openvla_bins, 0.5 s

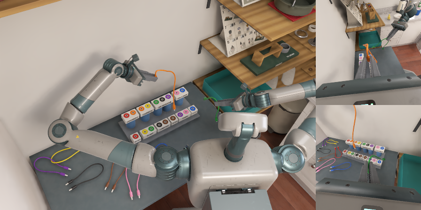R 320 -9 1605, -67 7 74, 64 -45 62, 5. L -21 -135 1474, 65 9 75, 51 68 -52, 13. Base. Camera 1559, 3 -62 -78

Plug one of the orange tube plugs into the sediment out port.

147 139 130 100 188 119 13 91 128 127 128 126 125 1 128 128 128
